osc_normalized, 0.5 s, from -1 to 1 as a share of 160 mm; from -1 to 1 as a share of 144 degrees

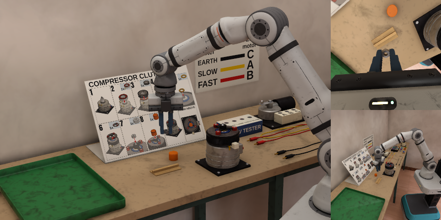R 634 31 144, 0 1 -100, -78 -63 0, 16. Base. Camera -374 1388 781, 57 -76 -32, -81 -59 -3

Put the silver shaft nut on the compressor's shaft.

[-0.587, -0.579, 0.197, 0.000, 0.001, -0.009, 0.99, 0.000, 0.000, 0.000]
